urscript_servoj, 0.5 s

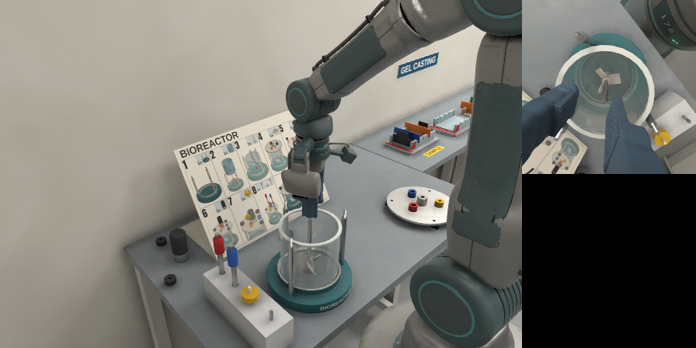R joints 5 -2 131 0 51 -35, 371 -33 208, 0 0 -100, -49 87 0, 35. Torso joints 149. Base. Camera -100 491 698, 67 -56 -49, -66 -75 -4
servoj([0.0938, -0.0359, 2.2908, -0.0030, 0.8816, -0.6067])
rq_move(156)
set_torso([0.149])
set_base([0.000, 0.000, 0.0000])

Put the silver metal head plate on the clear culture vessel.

servoj([0.3649, -0.0615, 2.1844, -0.0005, 1.0151, -0.8887])
set_base([0.000, 0.000, 0.0001])
